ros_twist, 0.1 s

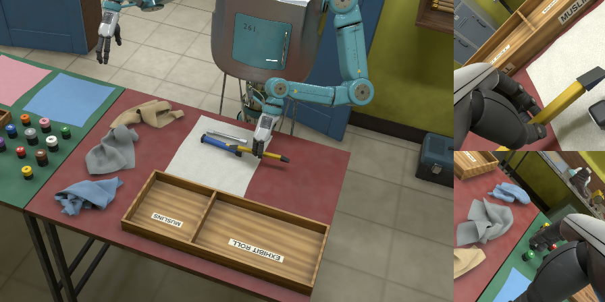R 324 -478 1005, 0 0 -100, 100 0 0, 96, tips 15 -12 123, 21 106 124, 4 106 125. L 437 96 825, 1 0 -100, -100 -2 -1, 9, tips 15 -34 125, 22 -58 125, 4 -58 125. Base. Camera 1647 282 2025, -69 -17 -70, -29 95 6

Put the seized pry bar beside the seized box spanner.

right_twist: {linear: {x: 0.000, y: 0.000, z: 0.000}, angular: {x: 0.00, y: 0.00, z: 0.00}}
right_gripper: {position: 0.096}
right_thumb: {thumb_x: 0.000, thumb_y: 0.000, thumb_z: 0.000}
right_index: {index_x: 0.000, index_y: 0.000, index_z: 0.000}
right_middle: {middle_x: 0.000, middle_y: 0.000, middle_z: 0.000}
left_twist: {linear: {x: -0.112, y: -0.165, z: 0.000}, angular: {x: 0.01, y: -0.01, z: -0.11}}
left_gripper: {position: 0.000}
left_thumb: {thumb_x: 0.000, thumb_y: 0.000, thumb_z: 0.000}
left_index: {index_x: 0.000, index_y: 0.000, index_z: 0.000}
left_middle: {middle_x: 0.000, middle_y: 0.000, middle_z: 0.000}
cmd_vel: {linear: {x: 0.000, y: 0.000}, angular: {z: 0.00}}
